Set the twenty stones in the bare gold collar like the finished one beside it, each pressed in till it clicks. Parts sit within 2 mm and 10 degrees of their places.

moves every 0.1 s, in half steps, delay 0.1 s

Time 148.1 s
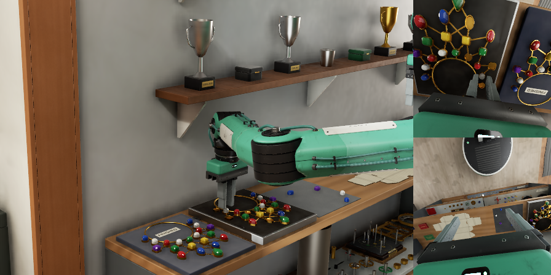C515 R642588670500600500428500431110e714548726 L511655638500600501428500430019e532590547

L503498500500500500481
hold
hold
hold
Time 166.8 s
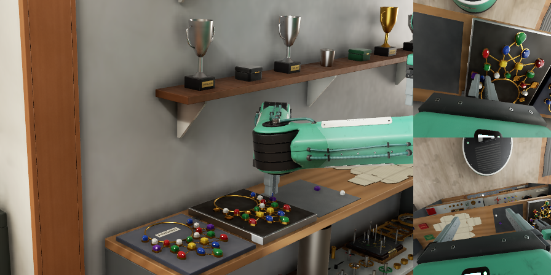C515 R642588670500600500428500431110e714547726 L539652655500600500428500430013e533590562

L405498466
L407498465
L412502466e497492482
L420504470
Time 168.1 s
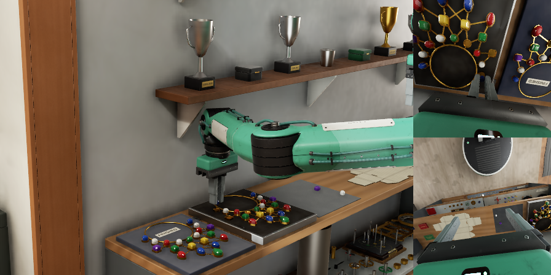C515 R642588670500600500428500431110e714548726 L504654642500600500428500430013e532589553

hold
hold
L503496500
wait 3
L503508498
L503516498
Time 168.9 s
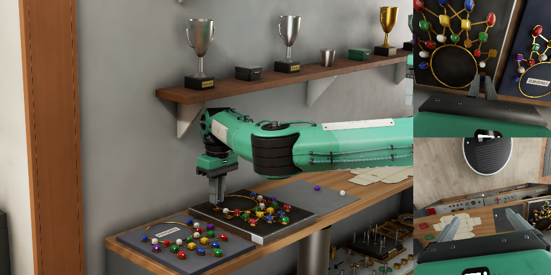C515 R642588670500600500428500431110e714548726 L505653643500600500428500430013e532589553

L502516499
L502512499
L502508499
L503504500500500500510
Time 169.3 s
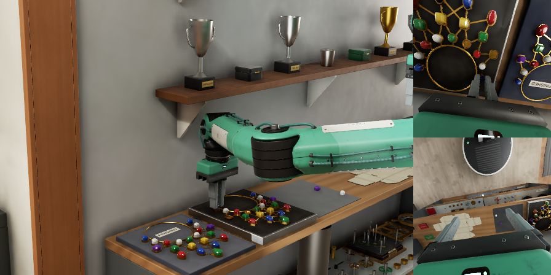C515 R642588670500600500428500431110e714548726 L505657642500600500428500430013e532591553

L503500500500500500506
hold
hold
L503496498
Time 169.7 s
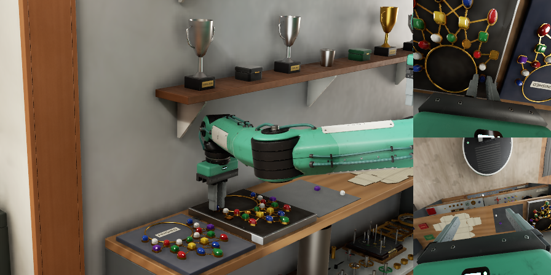C515 R642588670500600500428500431110e714548726 L505658643500600500428500430019e532591554

hold
L502494499
L502486499
L502478499
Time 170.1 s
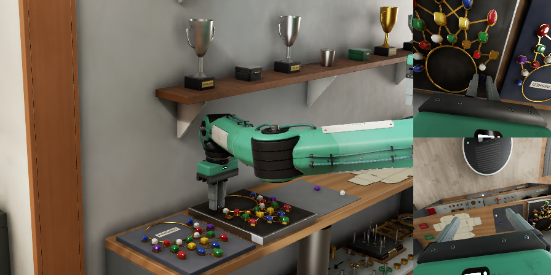C515 R642588670500600500428500431110e714548726 L505657642500600500428500430019e532591553

L502482499
hold
hold
L502498499500500500481
hold
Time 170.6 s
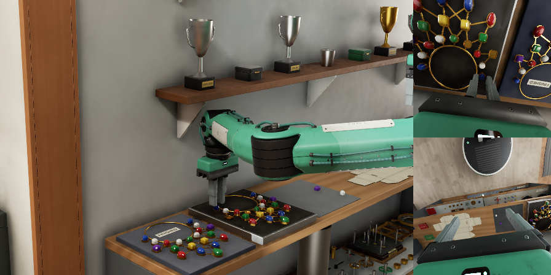C515 R642588670500600500428500431110e714548726 L505655642500600500428500430019e532590553

hold
hold
L502500499
L502506499
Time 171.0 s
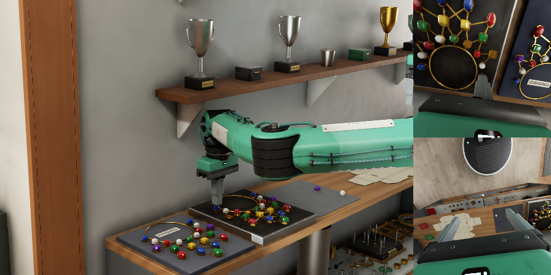C515 R642588670500600500428500431110e714548726 L505655642500600500428500430000e532590553

L503510500
L503512500
L502514499
L502518499
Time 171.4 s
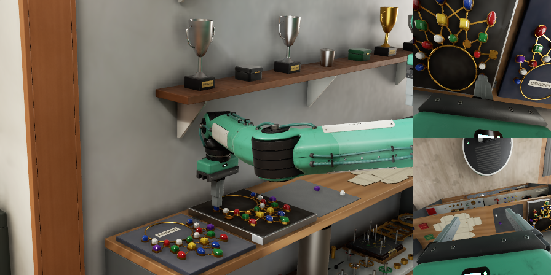C515 R642588670499600500428500431110e714548726 L505656642500600500428500430000e532590553

L502520499
hold
hold
L503508500
L503498500
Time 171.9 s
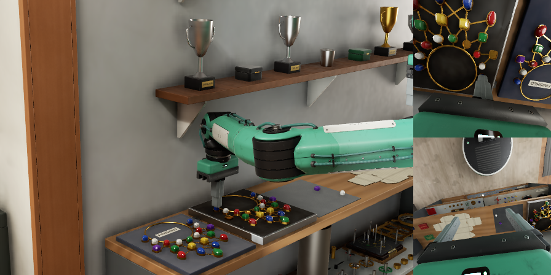C515 R642588670499600500428500431110e714548726 L505656642500600500428500430000e532591553

L503490500
L507482502503500500523
L526480515501498502500e500486513
L549486533500496500500
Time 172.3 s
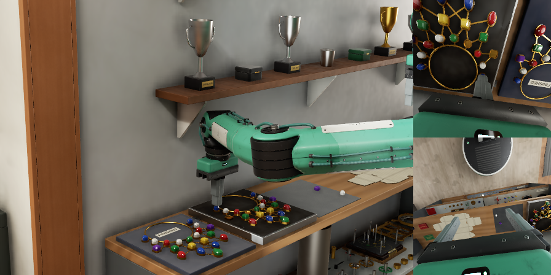C515 R642588670500600500428500431110e714548726 L505655643500600500428500430008e532590553

L573492551500496500500
L584498560500496500500
L588498562500496500500
L589498563500496500500e514504562
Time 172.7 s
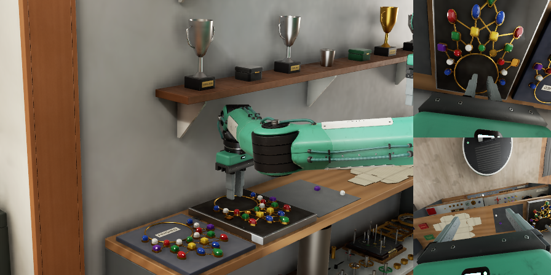C515 R642588670500600500428500431110e714548726 L519653653500600500430500428023e533590560

L588498562500496500500e516500565
L588496562500496500500
L588498562500496500500
L588498562500496500500
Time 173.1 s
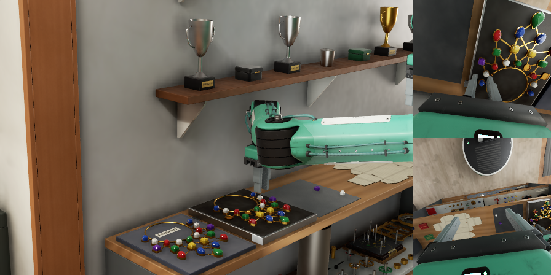C515 R642588670500600500428500431110e714547726 L539653667500600500433500426023e536590573

L587498560502496499500
L588498562503496500500e533500571
L587500560501496502500
L587498560500496500500
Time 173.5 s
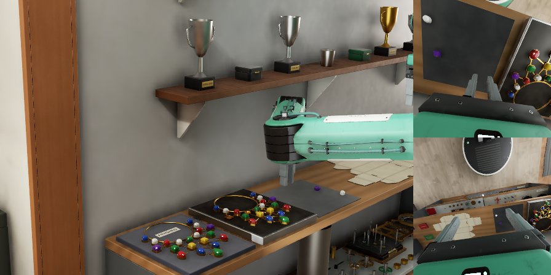C515 R642588670500600500428500431110e714547726 L558653681500600500435500424023e543592588

L583502558500496500500
L575508554500496500500
L558508541502496499500
L540506527
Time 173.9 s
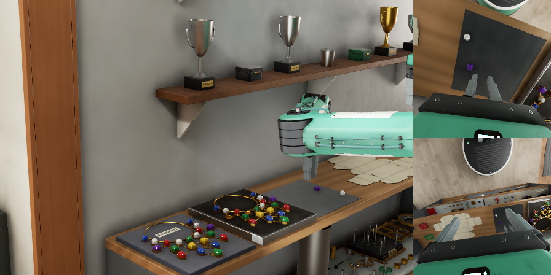C515 R642588670500600500428500431110e714547726 L577654694499600500438499422023e553593604

L522504513e516500518
L510500503500498500500
hold
hold
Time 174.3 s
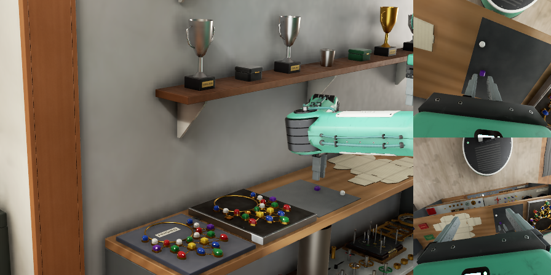C515 R642588670500600500428500431110e714547726 L583655698500600500439500421023e557594608

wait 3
L499500496
hold
L499498496
hold
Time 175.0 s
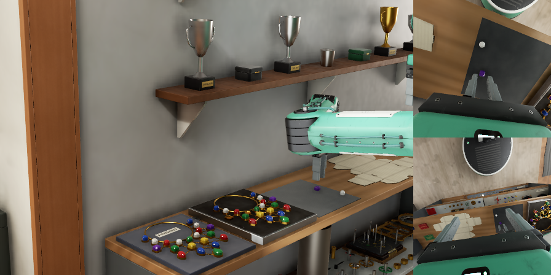C515 R642588670500600500428499431110e714547726 L582655698500600500439500421023e556594608

hold
L499516498
L499532498
L500534497
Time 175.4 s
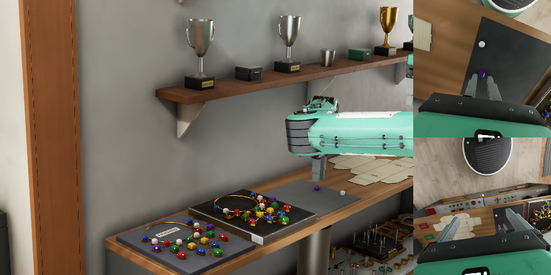C515 R642588670499600500428499431110e714547726 L582658698500600500439500421023e557595608

L502524499
L500514497
L499506498
hold
